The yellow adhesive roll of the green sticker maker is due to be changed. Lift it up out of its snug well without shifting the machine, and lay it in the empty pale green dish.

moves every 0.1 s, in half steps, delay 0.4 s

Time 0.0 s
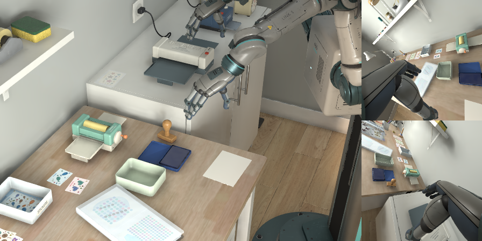C535 R526734711501600500404500472093t515490622i521603619m504605623r487605619l472601598e596695792 L523732598501600500596500529093t515510622i521397619m504395623r487394619l472398598e617668651

hold
Lm500501500
Li498500500m500515501r500508502l500502501
Li496500500m500539494r500536501l501519507
Li495500500m501557477r501558485l504543503
Lm502551466r503560464l508560482
Lm502529471r504538462l509548467
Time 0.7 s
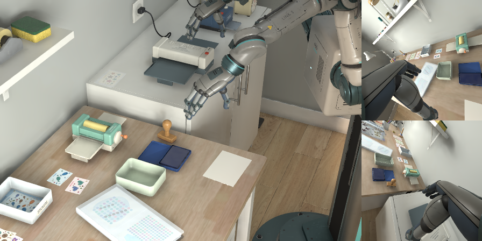C535 R526734711501600500404500472093t515490622i521603619m504605623r487605619l472601598e596695792 L523732598501600500596500529093t515510622i521397619m504399623r487396620l472399599e617668651

Lm501511484r503516473l506525473
Lm501503493r501504488
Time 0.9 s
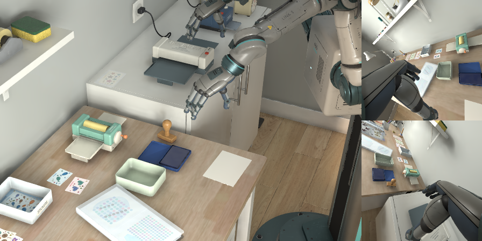C535 R526734711501600500404500472093t515490622i521603619m504605623r487605619l472601598e596695792 L523732598501600500596499529080t515510622i518397619m504434617r487430620l473419605e617668651

Lr500501495
L497502502500502500500r500501498l501501497
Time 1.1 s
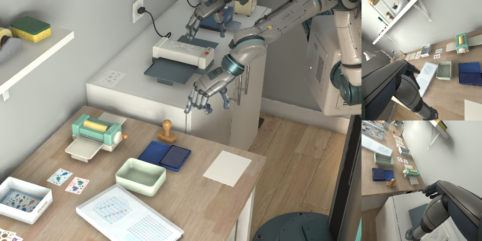C535 R526734711501600500404500472093t515490622i521603619m504605623r487605619l472601598e596695792 L523732598501600500596499529066t515510622i516397619m506461593r490464592l479460588e617668651

L485506510497508499500r500501498
L466516524493516500500
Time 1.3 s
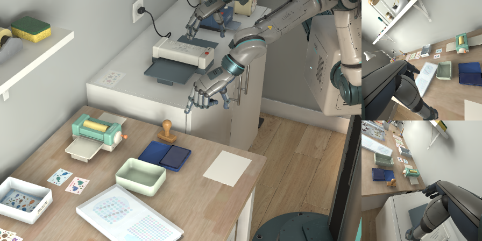C535 R526734711501600500404500472093t515490622i521603619m504605623r487605619l472601598e596695792 L523732598501600500596499529065t515510622i516397619m506463588r491468581l481467575e617668651

L443526544489526502500l501500498
L421536565486538504500r500500499
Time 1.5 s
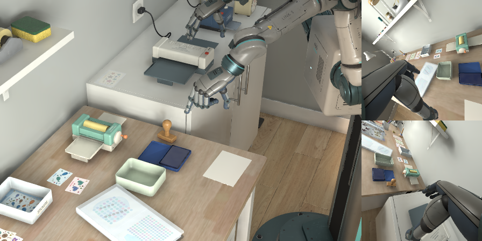C535 R526734711501600500404500472093t515490622i521603619m504605623r487605619l472601598e596695792 L523732599501600500596499528065t515510622i516397619m507463587r491468580l481467574e617668651

L404546588484548508500
L394554609482554512500
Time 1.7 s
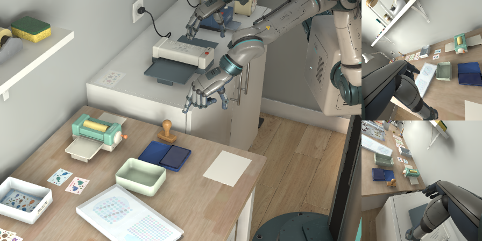C535 R526734711500600500404500472093t515490622i521603619m504605623r487605619l472601598e596695792 L520733601501600497597500523065t515510622i516397619m507464587r491469579l481468572e615668651

L389558634485558517500e436530482
L390556654488560522500l501500500
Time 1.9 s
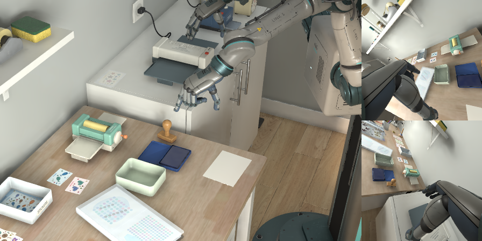C535 R526734711500600500404500472093t515490622i521603619m504605623r487605619l472601598e596695792 L511737607499600492600502509065t515510622i516397619m507464587r491469579l481468571e611669649

L394550668490558528500
L401536671494552535500
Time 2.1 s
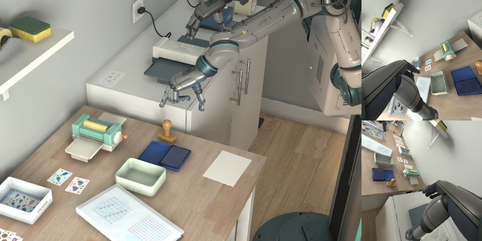C535 R526734711500600500404500472093t515490622i521603619m504605623r487605619l472601598e596695792 L500743618493599486599505489065t515510622i516397619m507464587r491469578l481468571e605671646

L408520664500542540500e432558465
L417500644504530543500e437562465
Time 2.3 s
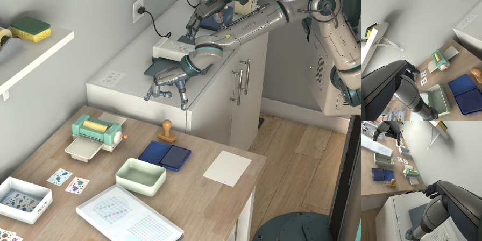C535 R526734711500600500404500472093t515490622i521603619m504605623r487605619l472601598e596695792 L488749634483597484594511467065t515510622i516397619m507464587r491469578l481468571e598676645

L423484616505518542500e441568460
L427472578506506539500
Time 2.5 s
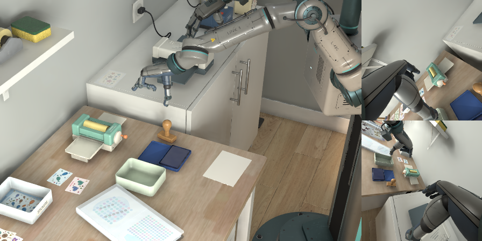C535 R526734711500600500404500472093t515490622i521603619m504605623r487605619l472601598e596695792 L476753653469594486583520449065t515510622i516397619m507464587r491469578l481468571e590681642

L430468535506494532500e451574458
L431470497506484525500e458574465
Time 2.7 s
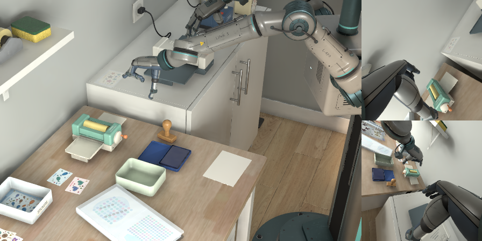C535 R526734711500600500404500472093t515490622i521603619m504605623r487605619l472601598e596695792 L467754669454589492573532439065t515510622i516397619m507464587r491469578l481468571e583687640

L440482465505476516500e467572467
L447496439504472509500e472568468
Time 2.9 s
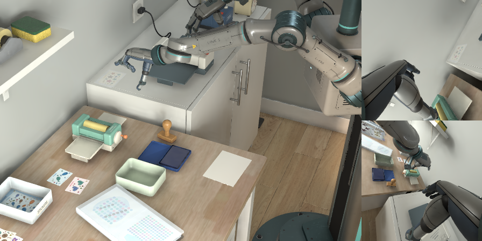C535 R526734711500600500404500472093t515490622i521603619m504605623r487605619l472601598e596695792 L459751679442582495566543438065t515510622i516397619m507464587r491469578l481468571e578695636

L455508427502474503500e479560475
L466518425501476497500e484552482
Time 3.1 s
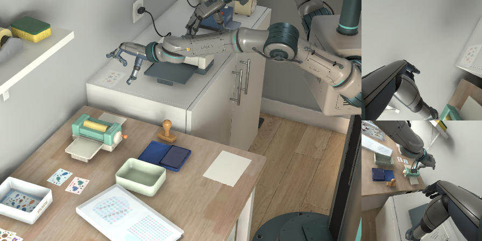C535 R526734711500600500404500472093t515490622i521603619m504605623r487605619l472601598e596695792 L451748679435576493565550442065t515510622i516397619m507464587r491469578l481468571e574702633

L477522431500478496500e489542486
L486520445500484496500e492530488
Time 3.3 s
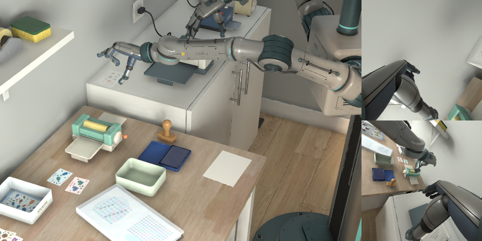C535 R526734711501600500404500472093t515490622i521603619m504605623r487605619l472601598e596695792 L446747673434574487569553450065t515510622i516397619m507464587r491469578l481468571e571709629

L492514465500490496500e497518495
L496506483
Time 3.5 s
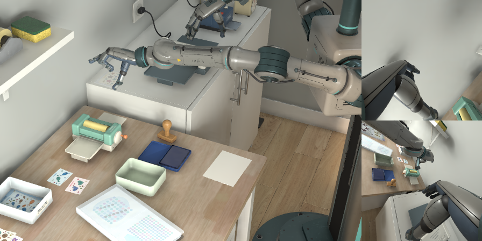C535 R526734711500600500404500472093t515490622i521603619m504605623r487605619l472601598e596695792 L442749664436575482574552457065t515510622i516397619m507464587r491469578l481468571e569715627

hold
hold
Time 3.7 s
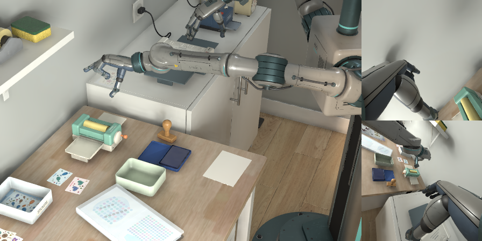C535 R526734711501600500404500472093t515490622i521603619m504605623r487605619l472601598e596695792 L440751658439576478577551462065t515510622i516397619m507464587r491469578l481468571e568718626

hold
hold
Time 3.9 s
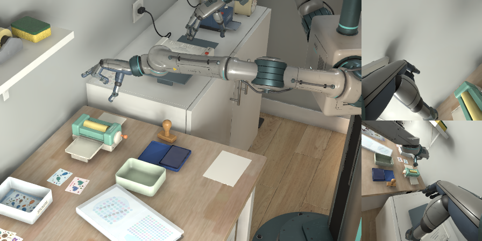C535 R526734711500600500404500472093t515490622i521603619m504605623r487605619l472601598e596695792 L440752655441577476579550464065t515510622i516397619m507464587r491469578l481468571e568719626

L500502500
R500510500e500510500 L500510500e500512500
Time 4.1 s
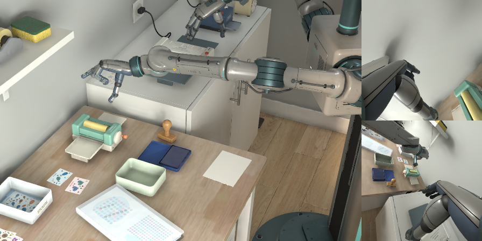C535 R526734711501600500404500472093t515490622i521603619m504605623r487605619l472601598e596695792 L440752656440577476579550463065t515510622i516397619m507464587r491469578l481468571e568719626

R500526500e500526500 L500526500e500528500
R500542500e500540500 L500542500e500540500
R498550501e498546501 L498552501e500544500
R500550500e498544501 L500550500e500544500
